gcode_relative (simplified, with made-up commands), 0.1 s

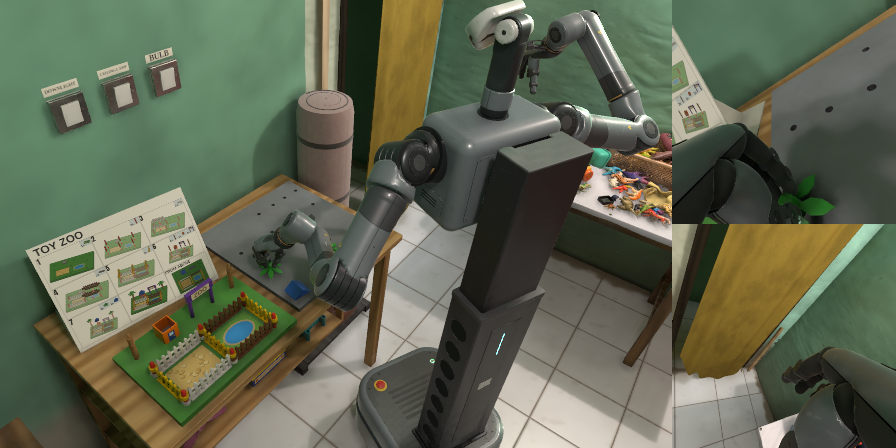R 360 -451 485, 0 -1 -100, 92 -39 0, 96, tips 17 -13 122, 29 106 123, 6 107 125, -18 107 121. L 373 430 60, 0 1 -100, -77 -64 -1, 8, tips 17 -33 123, 24 -57 124, 6 -58 124, -13 -41 57. Base. Camera -659 782 1107, 67 -38 -64, -47 -88 3

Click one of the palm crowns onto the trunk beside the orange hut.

T2 G91 G1 X-0.1 Y0.1 Z18.9 A0.0 B0.0 C0.0 S0.0
